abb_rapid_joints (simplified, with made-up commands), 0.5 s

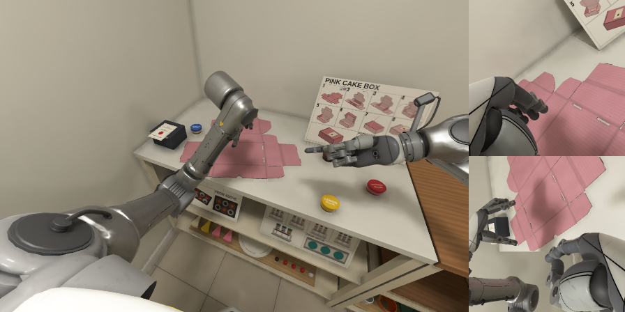R joints 53 54 -46 100 -54 61 -102, 510 -25 1146, -55 83 4, 48 35 -80, 0, tips 27 86 101, 31 119 131, 6 43 71, -11 40 63. L joints 39 20 -11 120 18 -116 30, 634 230 1029, 0 0 -100, -100 0 0, 104, tips 9 10 133, 25 -112 135, 7 -113 135, -11 -113 131. Torso joints 729. Base. Head 25 43. Camera 131 34 1432, 66 30 -69, 42 -91 0
T_ROB_R: MoveAbsJ [53.0,53.9,-45.6,100.3,-53.7,60.6,-101.8], v10, fine, tool0;
T_ROB_R: g_MoveTo 0.0;
T_ROB_R: Set_thumb [27.3,85.7,101.4];
T_ROB_R: Set_index [31.3,119.1,130.5];
T_ROB_R: Set_middle [5.5,43.3,70.8];
T_ROB_R: Set_ring [-10.6,40.3,63.1];
T_ROB_L: MoveAbsJ [38.5,20.3,-10.5,119.8,18.3,-115.6,29.7], v10, fine, tool0;
T_ROB_L: g_MoveTo 103.7;
T_ROB_L: Set_thumb [8.8,9.9,133.1];
T_ROB_L: Set_index [24.9,-112.5,134.8];
T_ROB_L: Set_middle [6.5,-112.5,135.3];
T_ROB_L: Set_ring [-11.4,-113.2,131.3];
Set_torso [728.6];
Set_base [0.0,0.0,0.0];
Set_head [24.5,43.2];

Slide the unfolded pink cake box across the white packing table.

T_ROB_R: MoveAbsJ [47.4,43.8,-51.6,94.4,-11.9,32.1,-88.4], v300, fine, tool0;
T_ROB_R: Set_thumb [27.7,86.0,100.9];
T_ROB_R: Set_index [31.3,119.0,130.6];
T_ROB_R: Set_middle [6.0,43.1,69.8];
T_ROB_R: Set_ring [-10.6,40.3,63.0];
T_ROB_L: MoveAbsJ [38.4,20.3,-10.5,119.9,18.3,-115.6,29.7], v10, fine, tool0;
Set_torso [729.5];
Set_head [24.4,43.2];
